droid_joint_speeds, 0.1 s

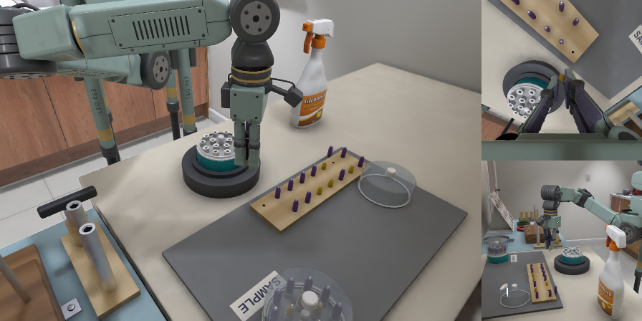R joints 45 112 -74 110 -64 96 15, 638 117 116, 1 0 -100, 82 -57 1, 9. Torso joints 618. Base. Camera 1065 -94 456, -73 34 -60, 40 92 2

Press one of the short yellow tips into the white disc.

[0.43, 0.15, 0.45, 0.48, 0.41, 0.03, 0.64, 1.00, -0.002, 0.000, 0.000, 0.00]
